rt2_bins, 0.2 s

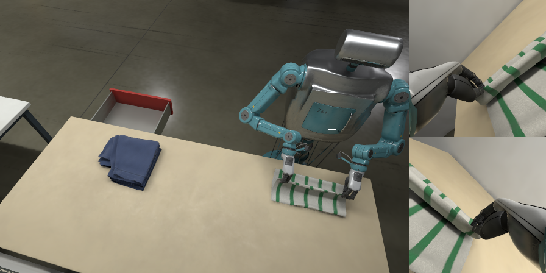R 437 -156 893, 20 0 -98, 98 1 20, 0, tips 14 47 121, 22 54 125, 4 55 125. L 444 133 893, 20 0 -98, -98 0 -20, 0, tips 17 -49 121, 24 -56 126, 3 -52 123. Base. Camera 1052 -418 1951, -59 -15 -80, -25 97 1

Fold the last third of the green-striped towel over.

0 120 128 119 128 128 128 255 128 128 128 128 128 128 128 128 128 120 128 120 128 128 128 255 128 128 128 128 128 128 128 128 128 128 128 128
